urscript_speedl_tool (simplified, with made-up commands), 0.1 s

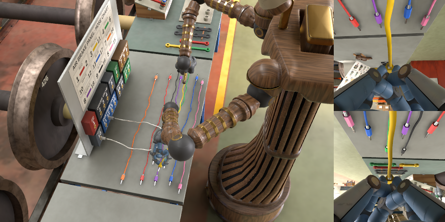R 69 1551 1674, 10 71 70, -63 -50 60, 0, tips 0 28 135, -29 2 101, 4 16 174, -15 -4 174. L -93 1552 945, -20 71 -68, 82 50 28, 0, tips 0 -28 135, -29 -2 101, 4 -15 174, -16 4 175. Base. Camera 1705, -3 77 64, 100 4 0

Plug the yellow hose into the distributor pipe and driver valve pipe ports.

right: speedl(in_tool([-0.038, 0.023, -0.172, -0.18, 0.19, -0.38]), a=5)
right: rq_move(255)
right: set_thumb([0.000, 0.000, 0.000])
right: set_index([0.000, 0.000, 0.000])
right: set_middle([0.000, 0.000, 0.000])
right: set_ring([0.000, 0.000, 0.000])
left: speedl(in_tool([-0.095, -0.064, -0.101, 0.17, 0.20, 0.40]), a=5)
left: rq_move(255)
left: set_thumb([0.000, 0.000, 0.000])
left: set_index([0.000, 0.000, 0.000])
left: set_middle([0.000, 0.000, 0.000])
left: set_ring([0.000, 0.000, 0.000])
set_base([0.000, 0.000, 0.00])
